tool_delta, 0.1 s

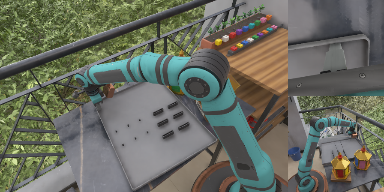R -306 737 663, 0 100 0, -51 0 86, 0. Camera 1479, -5 71 71, 100 8 0

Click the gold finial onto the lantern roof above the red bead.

R518506501
